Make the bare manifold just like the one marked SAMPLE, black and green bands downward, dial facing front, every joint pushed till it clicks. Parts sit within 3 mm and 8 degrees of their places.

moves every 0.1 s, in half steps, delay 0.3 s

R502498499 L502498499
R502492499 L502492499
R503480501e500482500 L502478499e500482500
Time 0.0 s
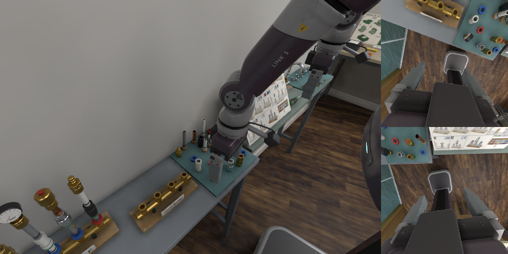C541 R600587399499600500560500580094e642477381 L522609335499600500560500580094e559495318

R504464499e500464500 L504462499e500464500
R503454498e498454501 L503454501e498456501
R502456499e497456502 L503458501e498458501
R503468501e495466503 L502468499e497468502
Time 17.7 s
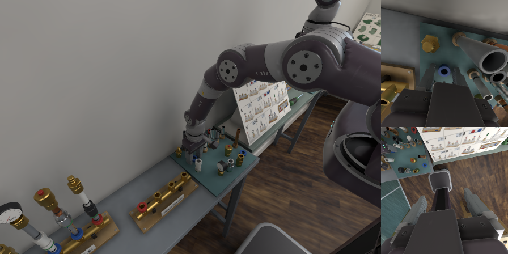C541 R591577410499600500572500569094e630467385 L503667390499600501572500569045e529550363

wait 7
L501500497
hold
hold
L499478496
L495454489
L483434470
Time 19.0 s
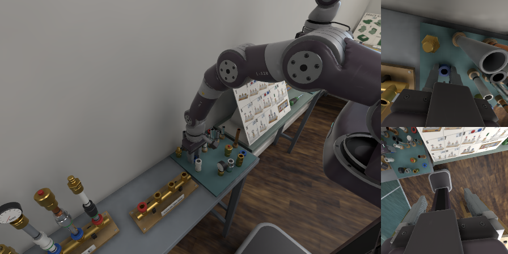C541 R591577410499600500572500569094e629467385 L503667390499600500572500569029e529550363

L472430449
L461436433
L454446423
L451458418
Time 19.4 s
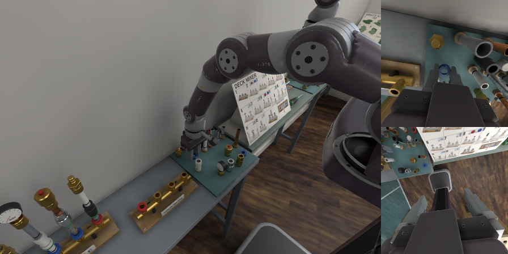C541 R591577410499600500572500569094e629467386 L501660387499600501572500569029e527542362

L449464414
L450470413
L449476411
L448482410
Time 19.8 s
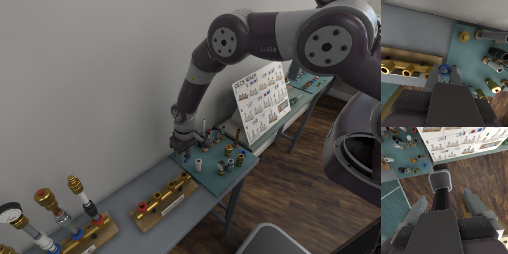C541 R591577410499600500572500569094e629467386 L492649372499600501572500569029e520530352

L446486411
L450494420
L460504431
L472512454
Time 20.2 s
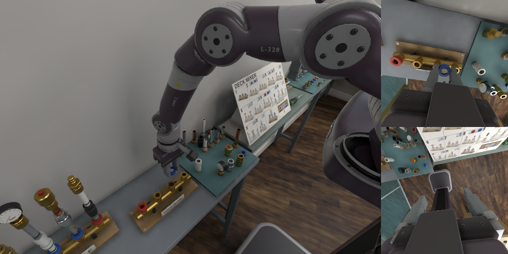C541 R591577410499600500572500569094e629467386 L481644354500600501572500569029e514526339

L484516472
L494510487
hold
hold
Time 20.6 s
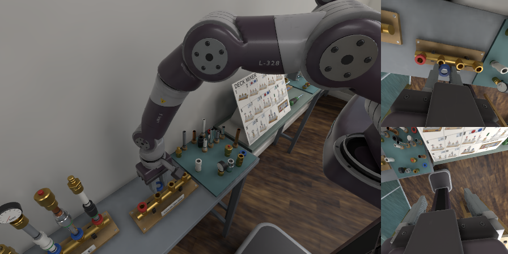C541 R591577410499600500572500569094e629467386 L473645340500600501572500569029e509528329

hold
hold
hold
hold
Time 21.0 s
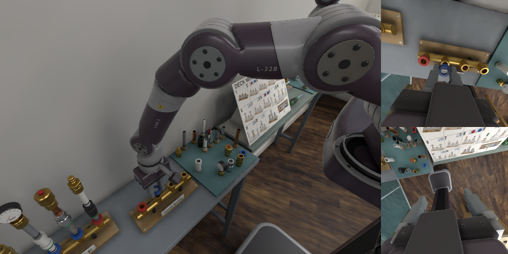C541 R591577410499600500572500569094e629467386 L472646338499600500572501569029e508530328

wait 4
L503510501
L504522502
L504524502501500502500
L503518501
L502512499
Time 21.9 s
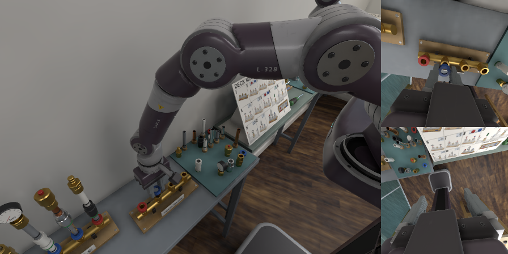C541 R591577410499600500572500569094e629467386 L471646338499600500572500569029e508531328

L502506499
L503504501
L503504501
L503504501
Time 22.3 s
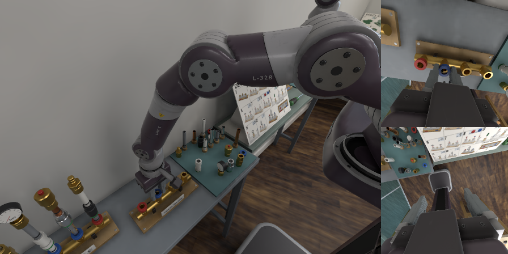C541 R591577410499600500572500569094e629467386 L472652339499600501572500569029e508535329

L503506501
hold
hold
hold
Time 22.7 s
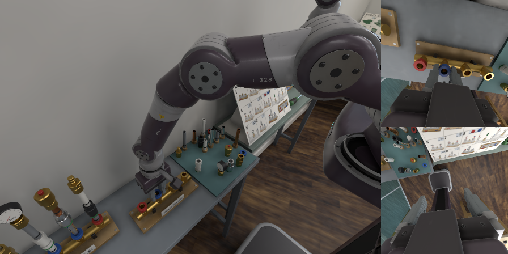C541 R591577410499600500572500569094e629467386 L472652339499600500572501569029e508536329

hold
L502510499
L502522499
L502520499
